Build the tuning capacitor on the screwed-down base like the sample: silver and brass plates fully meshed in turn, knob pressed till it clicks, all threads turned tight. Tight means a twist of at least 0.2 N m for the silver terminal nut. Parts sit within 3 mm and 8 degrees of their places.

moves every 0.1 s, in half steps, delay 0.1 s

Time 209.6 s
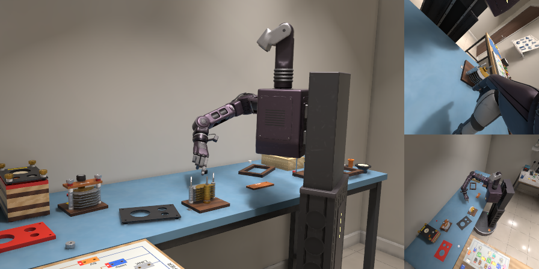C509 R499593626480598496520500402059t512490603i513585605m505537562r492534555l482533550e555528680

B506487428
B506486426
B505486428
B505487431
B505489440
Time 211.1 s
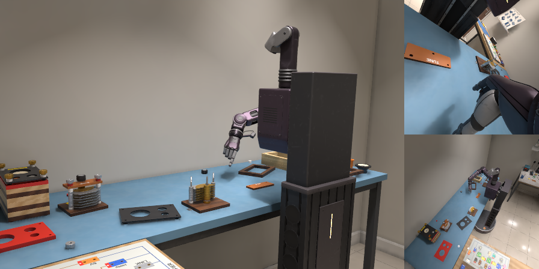C509 R531593663480598504480500402057t512491603i513585605m505537562r492534555l482533550e603528690

R494504585503534509500i500488500
R498506609504544510500t500513500i500489500e540508497
R505508622506548511500t500513500i500487500e541506496
R512506626507548513500t500513500i500487500e540508495
R520506623508546511500t500502500i500498500e537510495
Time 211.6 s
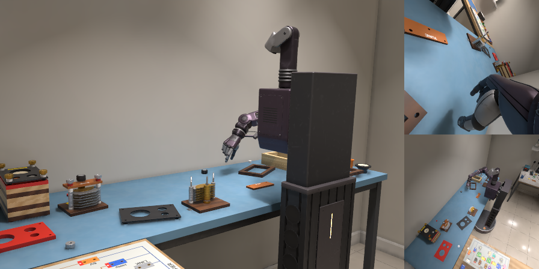C509 R531594691475595516445500416024t512514604i513564605m505537562r492534555l482533550e613530689

R530506622510546510500t501514498i501487498m500500499r500500499l500500499e534506495
R539506619510544507500t500501500i500496500m500500501r500499500l501500500
R546504618510544507500t500502500m500500501
R553506611510542507500t501512497i501487497m500500499r500500499
R560506609511542506500t503530489i504471488m500500497r500500498l500500498
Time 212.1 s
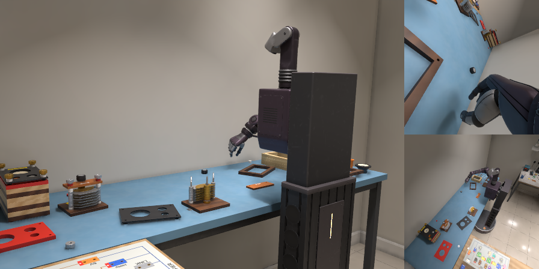C509 R542596723478592533417500444013t513521604i513556605m505536562r492533555l483533550e620533688

R564506605511540506500t500498501i500503501m500501500r499500500l500500501e517506494
R567504599511538506500m500500501r500500501l500500501
R567506588511536503500i497516504
R560508570510530501500
R544512547506520500500t500498500
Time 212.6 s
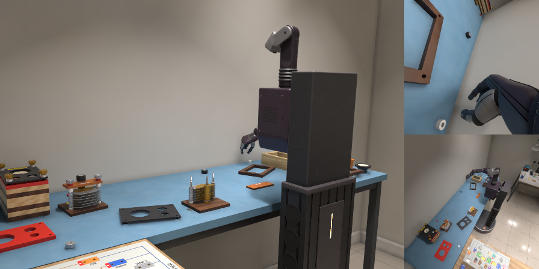C509 R559598749487587547403500475015t513520605i513558605m505537562r492534555l482533550e624536686

R525514526503512500500
R510510510503506500500
hold
hold
hold
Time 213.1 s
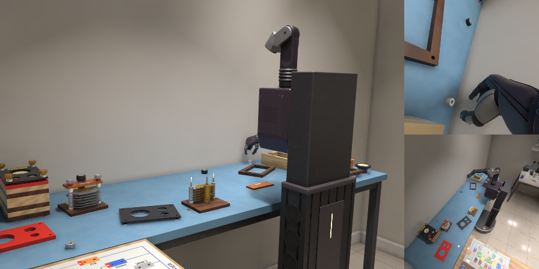C509 R563600753490587549402500480016t513520604i512559605m505537562r492534555l483533550e624538686

R499516496
R500532492
R500540492
R500534494
R500530494
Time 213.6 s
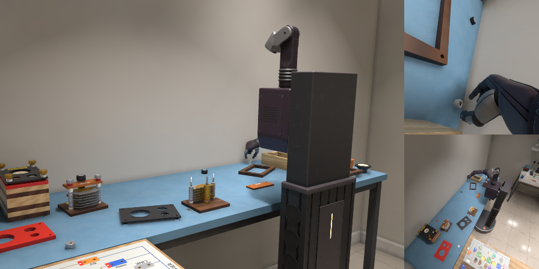C509 R563608752490587549402500480016t513520604i512559605m505537562r492534555l482533550e622542686

R500522494
R500512497
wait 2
R499498496
hold
Rt500505500i500495500
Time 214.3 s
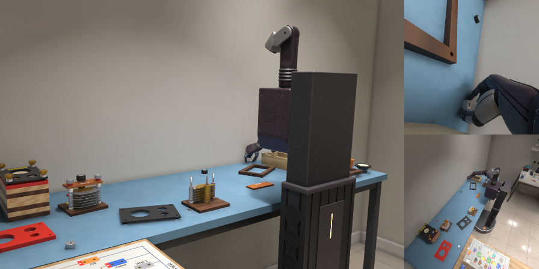C509 R563611752490587549402500480016t513520604i512559605m505537562r492534555l482533550e621545685

hold
Rt500505500i500495500
Rt500504500i501494500
Rt500504500i501495500
Rt500504500i501494500
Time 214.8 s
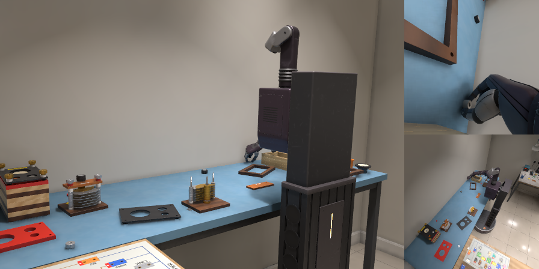C509 R563611752490587549402500480006t513526605i513552606m505537562r492534555l482533550e621545685

Rt500501499i500497499
Rt501506498i501493498m500500499r500500499l500500499
Rt501510497i502490496m500500497r500500497l500500498
Ri501492497
Ri501491497m500500497l501500498
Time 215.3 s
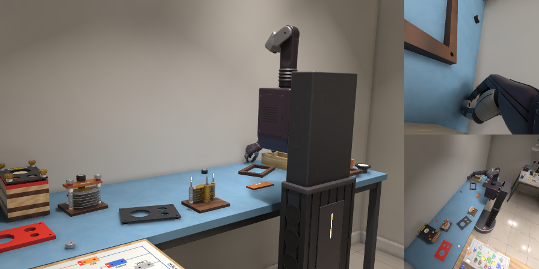C509 R563611752490587549402500480004t513526604i514550605m505537560r492534553l482533548e621545685

Rm500500497r500500498l501500498
Rt501510497r500500498
Rm500500498l501499500
hold
hold
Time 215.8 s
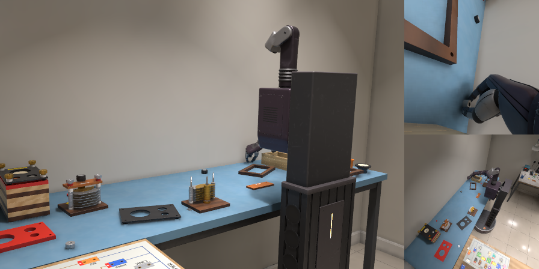C509 R563611751490587549402500480004t513527604i513550605m505537557r492534551l483532547e621545685

Ri502490497l501499501
hold
hold
hold
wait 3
R504496482e518486499
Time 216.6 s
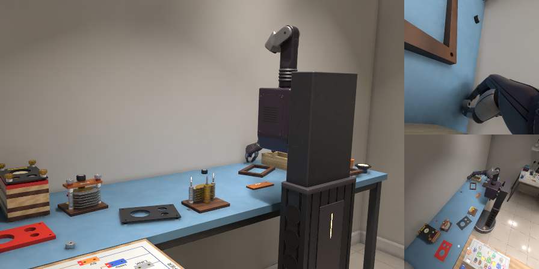C509 R563611751490587549402500480004t513527604i514550605m505537556r492534551l484531548e621545685

R509496466
R512496458
R509500458
R506500472
R502500487
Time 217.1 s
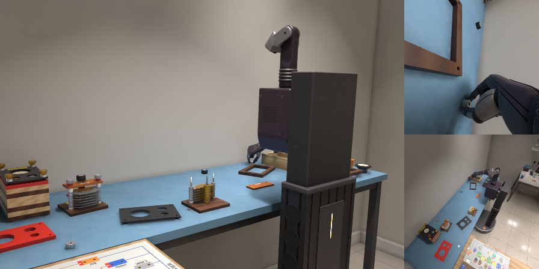C509 R565611743490587549402500480004t513527604i514550605m505537556r492534551l484531548e630540684

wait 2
Rt501507498i501493498l500499501
R499500499t500502499i500497499l500500501
Rt500499500i500501500l500501500
Rt500497500i500503500l500501499
Rt500496500i500506500
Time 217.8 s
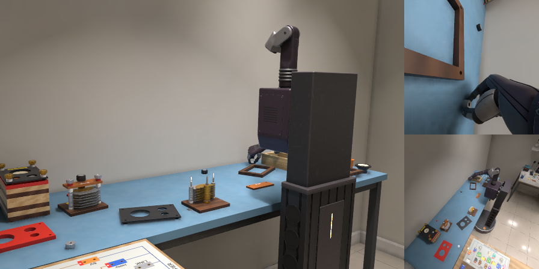C509 R566611743490587549402500480006t513525604i514551605m505537556r492534551l483531548e630541684

R500496497t500492500i499511500m500500502r500500502l500500501
R500484497t500494500i499511500m500500504r500500503l500501502
R499468499t500497500i499507500m500500504
R499456499i500501500m500500504
R500448497i500498500r500500502l500501501
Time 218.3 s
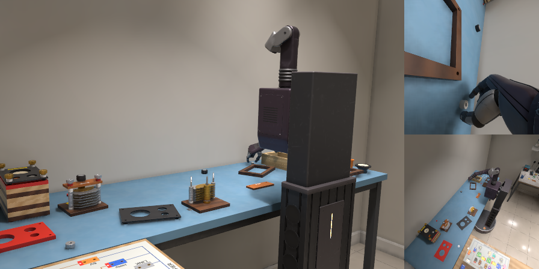C509 R566607743490587549402500480019t513518604i513562605m505537560r492534554l483532549e631537684

R500436497
R499424499e516456499
R499430499
R500446497
R500472497
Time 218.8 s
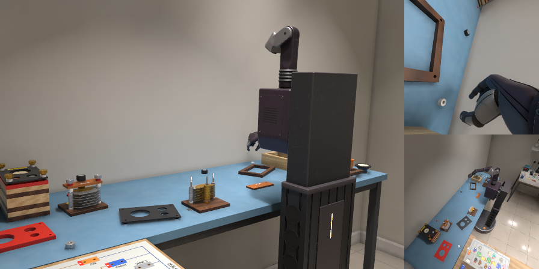C509 R566590743490586549402500480017t513518604i513560605m505537562r492534555l483533550e635528683

hold
hold
hold
hold
Rt500497501i500504501m500500504
Rt500488502i501514502m499502518
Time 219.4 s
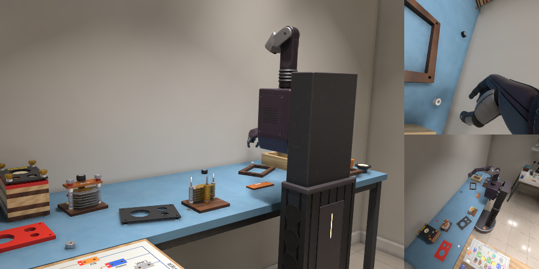C509 R566588743490587549402500480018t513518604i513561606m505536563r492534555l483533550e636528683

Rt500478501i503522501m498519536
Rt500475498i506522498m500544538
Rt500482497i506516497m501549525
Rm502534508
Rm501517500
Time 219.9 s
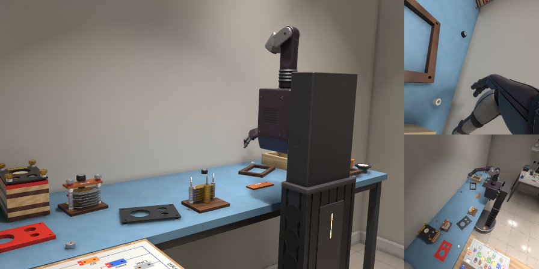C509 R566588743490587549402500480081t513491604i519589604m505583606r492534555l483533550e635528683

hold
R499500496499502499500t500504501i500495501m500494500
R500502492490510499500t500511501i500488501m500489500
R504504487482522498500t500514501i500486501m500489500
R506508486470536498500t500512500i500488500m500489500
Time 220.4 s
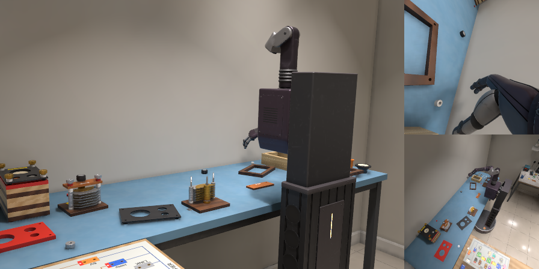C509 R566589742494590543401500488067t513499605i520578605m505579605r492534555l483533550e635527683

R506510492460548500500t500511500i500489500m500488500
R501512507455552503500t500512500i500489500m500488500
R500514523455552505500t500512500i500489500m500489500e457500517
R497520531463546508500t501514498i500495499m500494498r499500499l500500499e453512518
R496526530472536508500t500502500i500496500m500496500r499500500l499500500e456520512
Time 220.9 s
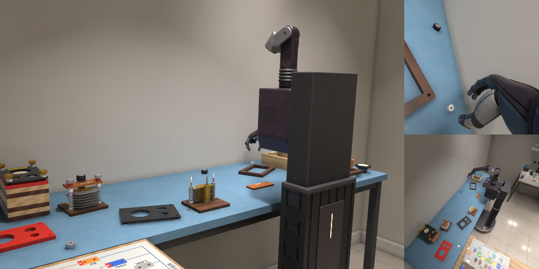C509 R567594744502600508405500531033t513517604i520563605m505563605r492534555l483533550e627526686

R498532518486520506500t500504499i500496499m500497499
R500534508494508503500t501521494i499487498m500488497r500500499l500500499
R500524500t500499500i501500500m500499500r500500501l501500500
Rt500495501i501503501m500502501
Rt499488503i501506501m500506502r500500501
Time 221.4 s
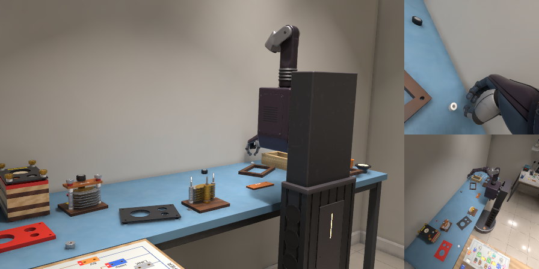C509 R567600746500600500408500540022t513523603i520558605m505558604r491534555l482533550e622531688

hold
R500500497
R496514490
R494528483
R494536480
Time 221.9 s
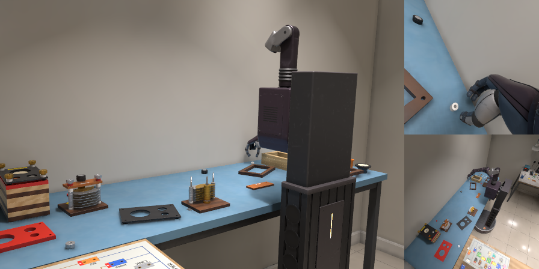C509 R566604745500600500408500540030t513518605i520560605m505560605r491534556l482533550e622532687

R496536484
R497532489
R499524496500502500500
R500512497
hold
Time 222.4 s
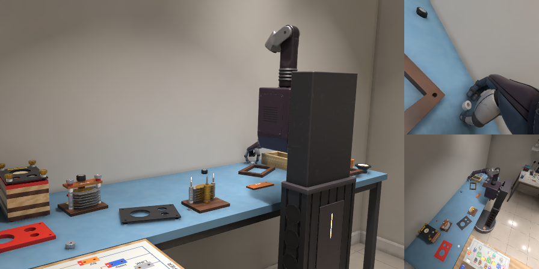C509 R566611743500600500409500540030t513518605i520560605m505560605r491534556l482533550e621537687

R500498497
hold
Rt500507500i500496500m500495500
hold
Ri500496500m500495500
Rt500505500i500496500m500495500
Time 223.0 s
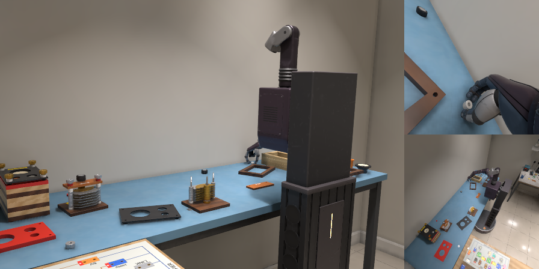C509 R566611743500600500409500541020t513524605i520557605m505556605r491534556l482533550e621537687

Rt500505500i500496500m500495500
Rt500505500i500496500m500495500
Rt500505500i500495500m500495500
Rt500501500i500495500m500499500
Ri500495500
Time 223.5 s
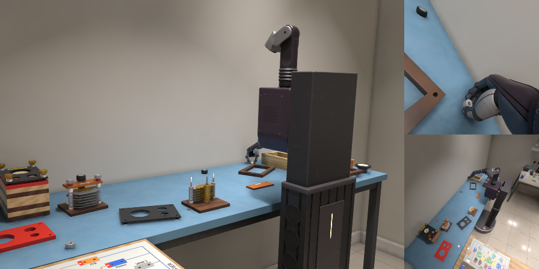C509 R566611743500600500409500540011t513527605i520551605m505551606r491534556l482533550e621536687

Rt500506498i499499499m500497498
Rt501512497i499498499m500495498r500500498l500500498
Rt501513496i499498499m500494498
Ri499496498r500500497
Ri499495498m499494498l501500498
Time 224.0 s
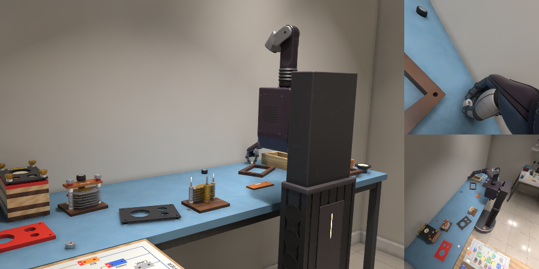C509 R566611743500600500409500541009t513530605i520552605m506551606r492533554l482533548e621537687

Ri499494498r500500498
Rr500500498l501500498
Rr500500498l500500498
Rr500500498l501499501
Rl501499501
hold
Rl501499501
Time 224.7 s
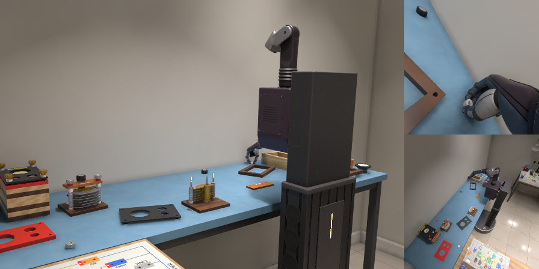C509 R566611743500600500409500540009t513529605i520551605m505550606r492533551l483531548e621537687

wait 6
R499486499
R496472496500498500500
R482466484500494500500
R465466470500488500500e499470504
R438472446500478500500
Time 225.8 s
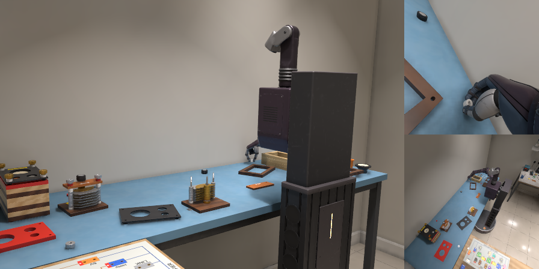C509 R563606741500600500407500538009t513530605i520551605m505550606r492533551l483531548e622532688

R418478429500470500500
R409480413500466500500
R410482406500464500500e467476507
R416480400500464500500
R420480396500462500500
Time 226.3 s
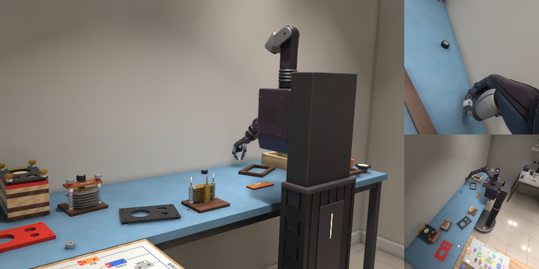C509 R545601724500600500401500514009t513530605i520551605m505550606r492533551l483531548e616527689

R426480393499462501500
R431480391499462501500
R437480388500460500500e449480502
R440480385500458500500e445482501
R446480382499458499500e448484498
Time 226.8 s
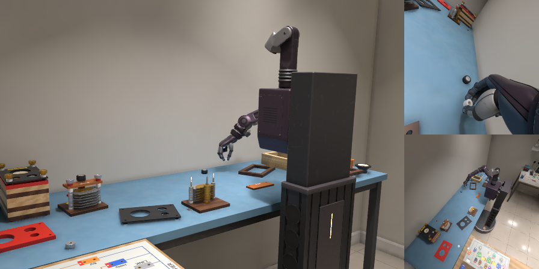C509 R524596693500600501403500475009t513530605i520551605m505550606r492533551l483531548e602521690

R451478379497458500500e443490497
R456478378499456501500e443488494
R460478377500454500500
R464478375500454500500
R467474372500454500500
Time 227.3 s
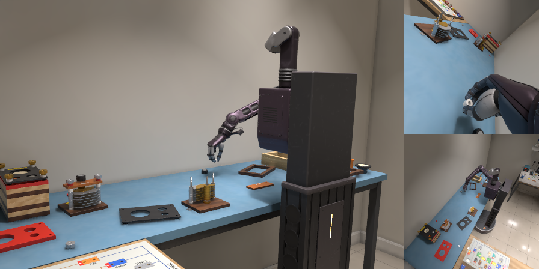C509 R512590662500600500421500439009t513530605i520551605m505550606r492533551l483531548e586518688

R474476374500454500500e428494478
R480476371499452499500e427494474
R484476373497450500500e422494467
R488476371499450501500e424496463
R495476373500452500500e424500457
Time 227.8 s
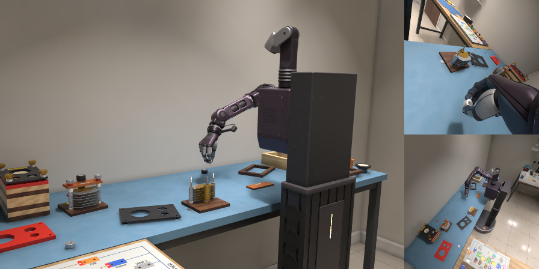C509 R506584629500600500455500411009t513530605i520551605m505550606r492533551l483531548e566516680

R501476370500450500500e421502449
R505476371500450500500e424502443
R511478377499452499500e428522442
R515486395499458499500e442546450
R516496420499468501500e459556464
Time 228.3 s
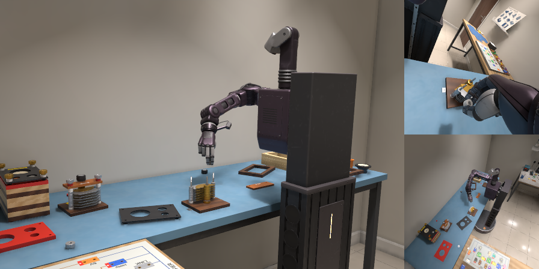C509 R507578596501600501498501400009t513530605i520551605m505550606r492533551l483531548e547520666

R513508451499480501500e478546477
R507516473499490501500e486534483
R503516489
hold
hold
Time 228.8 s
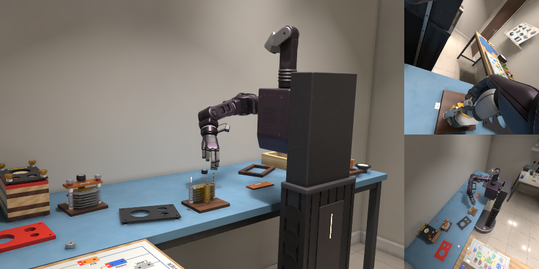C509 R509580587500600500511500401009t513530605i520551605m505550606r492533551l483531548e543528662

hold
hold
hold
R501500501
hold
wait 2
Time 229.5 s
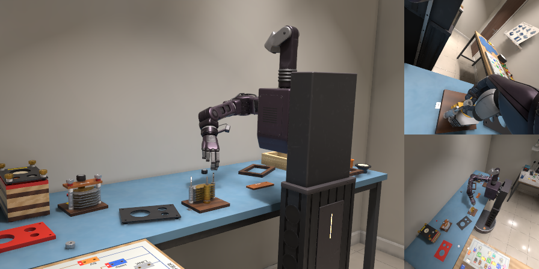C509 R510580587500600500511500401009t513530605i520551605m505550606r492533551l483531548e543528662

R500510500
R499518501499500501500e503530500
R499520501e507538504
R500522500e506532503
R500528497e504536499
R500534497e507550496
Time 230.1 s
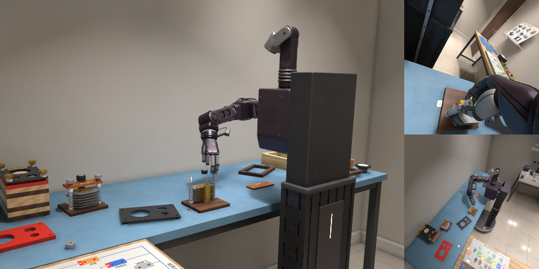C509 R509585587499600499511499401009t513530605i520551605m505550606r492533551l483531548e544536663

R501536499e509552494
R500532500e509552492
R500518500
R501506499500500500500
hold
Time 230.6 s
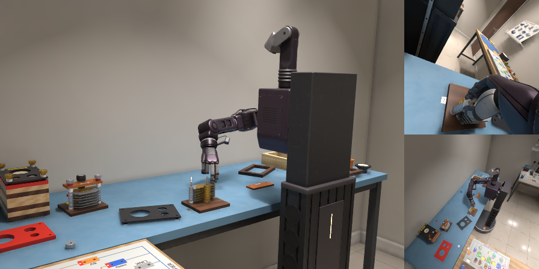C509 R509592587499600499511499401009t513530605i520551605m505550606r492533551l483531548e546546662

hold
R499502499t501508498i499496499m500496499l500499501
Rt500503499i500499499m500499499l500500501e503514497
Rt500499500i500501500m500501500l500501500
R501500499t500497500i500503500m500503500l500501500e506518497
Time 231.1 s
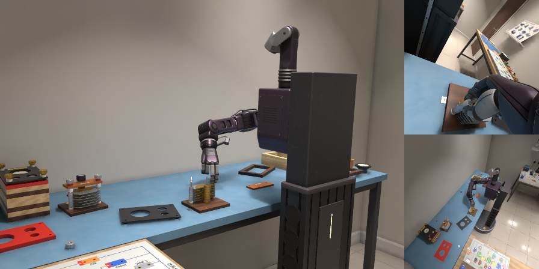C509 R509593587499600499511499401010t513529605i520552605m505551606r492533550l483531548e547548661

R501498499t500495500i500505500m500505500
R501492499t500489499i500510500m500510499r500500502l500500501
R500466500t500491500i500506500m500508500
R499438499t500495500m500505500e489458506
R500426497m500501500r500500502l500501501e487446507
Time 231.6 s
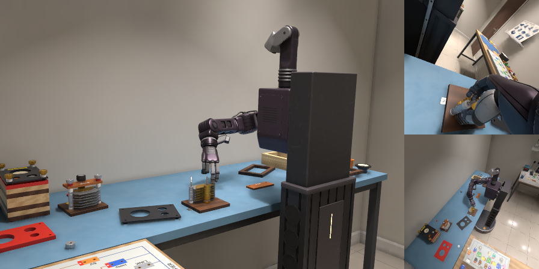C509 R509588587499600499511499401029t513519604i520560605m505560605r492533552l482532549e546545662

R500430497e490438510
R501456499r500500502e494458506
hold
Rr500500502l500500501
hold
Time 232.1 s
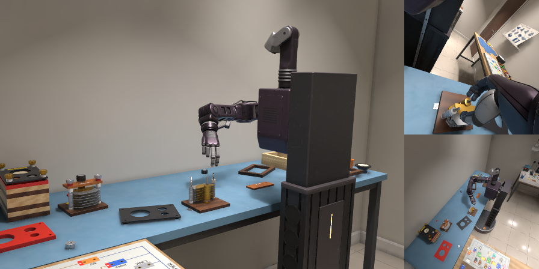C509 R509576587499600499511499401029t513519605i520560605m505560605r492533554l482533550e545537663

R499500499
Rt500497500i499504501m500496498
Rt500488501i497514502m499486489
R501500499t500478500i496523500m499479475
Rt500475499i495524498m500481463
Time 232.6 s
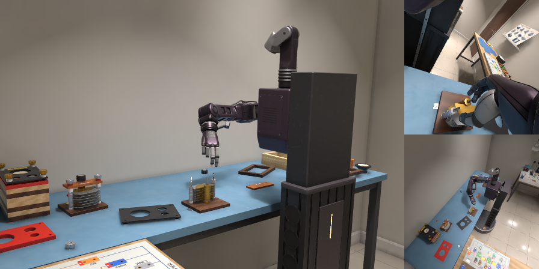C509 R509576587499600499511499401039t512508606i518573607m504547594r492533555l482532550e545537663

Rt500481498i495516497m501489472
Rm501497485
Rm501499495
Rm500500496
hold
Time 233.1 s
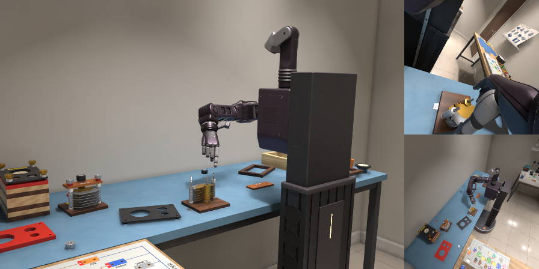C509 R509576587499600499511499401060t513490603i513588604m505536564r492533555l482532550e545537663

B497495497
B492485492
B487474486
B482464480
B477455476
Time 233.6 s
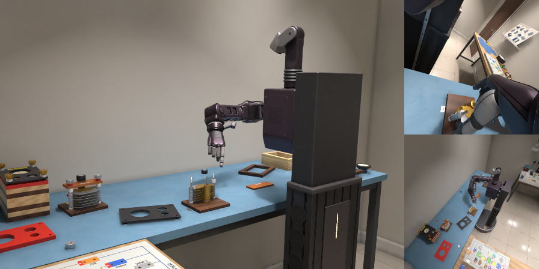C509 R520576592499600499507499400060t513490603i513588604m505536563r492533555l482532550e559537666

B474449472
B471444469
B469442468
B469442468
B470443468
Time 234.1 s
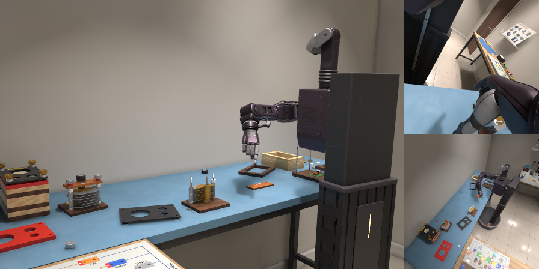C509 R556576603499600499496499400060t513490603i513588604m505536563r492533555l482532550e602537672

B472446470
B474451473
B478459477
B483467482
B489477488
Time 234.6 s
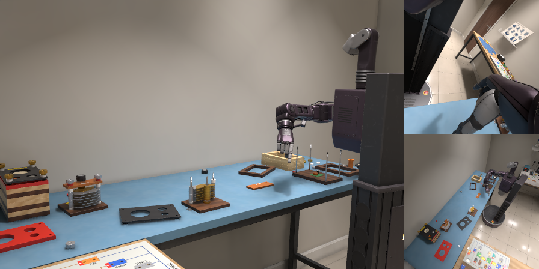C509 R587576609499600499486499401060t513490603i513588604m505536563r492533555l482532550e639537673

B494488493
hold
hold
hold
hold
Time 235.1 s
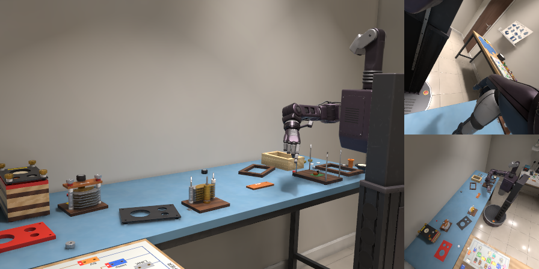C509 R589576609499600499485499401060t513490603i513588604m505536563r492533555l482532550e643537673

hold
hold
hold
hold
R499498525501516503500t500505501i499497501
R499494553502534504500t500516501i499488501
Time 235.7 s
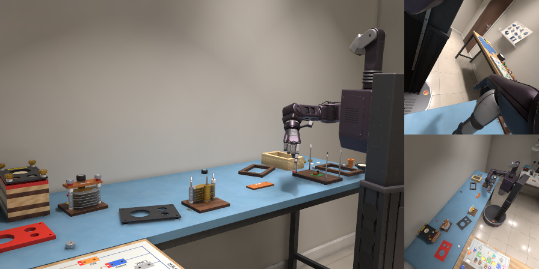C509 R590576610499600499484499401060t513490603i513588604m505536563r492533555l482532550e645537674

R505490586503554506500i500488501
R507488609503568507500t500512500i500489500
R516486621505574508500t500512500i500490500
R525486619507574509500t500514500i500489500
R531486616508576507500t500512500i500489500
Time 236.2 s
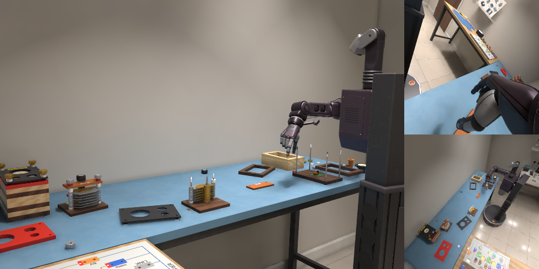C509 R592574636494600505434499425031t513510605i512571606m505536563r492533555l482532550e669532685

R537488615509576505500t500500499i500498500
R545488613510576503500t501513497i502486497m500500499r500501499l500501499e588476508
R555486612509578501500t500502500i500495500m500501500r500501500e589476504
R563486605509578501500
R569488604510578499500t501513497i501486496m500500499r500500499
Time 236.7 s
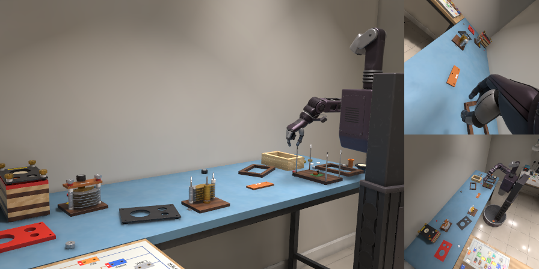C509 R604570667497599516401499484012t513522604i513558605m505536562r492534555l482533549e693527687

R575490598511578497500t500499500i500499500m500500501r500499500l501499501
R579494594509576496500t500497501i500503501m500500501e557482490
R590498588509576496500i499509502m500500501r500500501e555456486
R594502581509576493500e546438485
R587510568509570493500e531440486
